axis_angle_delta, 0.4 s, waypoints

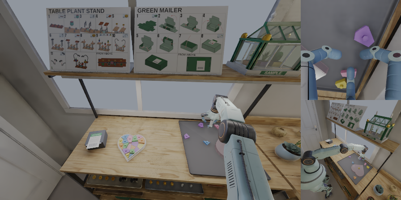R 662 -240 59, -1 0 -100, 95 -32 0, 40, tips 0 -29 133, 24 14 133, -24 14 133. Base. Camera 57 216 722, 81 5 -58, 6 -100 0

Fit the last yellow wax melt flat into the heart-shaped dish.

position: -0.1 0.0 0.1; rotation: 0.04 0.14 -0.99 0.5; gripper: 4.0; thumb: 0.0 0.0 0.0; index: 0.0 0.0 0.0; middle: -0.1 0.0 0.0
base: -0.1 -5.8 0.1
